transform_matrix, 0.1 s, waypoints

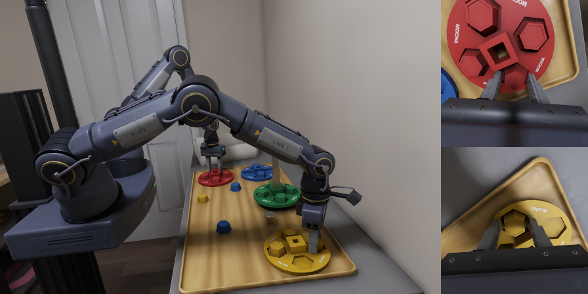R 640 -230 833, -1 0 -100, -50 -86 0, 51. L 397 360 833, 0 -1 -100, -87 50 0, 45. Base. Camera 406 -795 1289, 2 96 -29, 99 -6 -10
right matrix: 0.865 -0.502 -0.005 0.640 -0.502 -0.865 -0.002 -0.230 -0.004 0.004 -1.000 0.833; gripper: 0.051
left matrix: -0.499 -0.867 0.001 0.397 -0.867 0.499 -0.007 0.360 0.006 -0.004 -1.000 0.833; gripper: 0.045
base: 0.000 0.000 0.000

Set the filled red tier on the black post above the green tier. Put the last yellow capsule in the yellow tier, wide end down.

right matrix: 0.860 -0.511 0.002 0.636 -0.511 -0.860 -0.002 -0.225 0.003 0.001 -1.000 0.860
left matrix: -0.499 -0.867 0.003 0.397 -0.867 0.499 -0.007 0.359 0.004 -0.006 -1.000 0.857
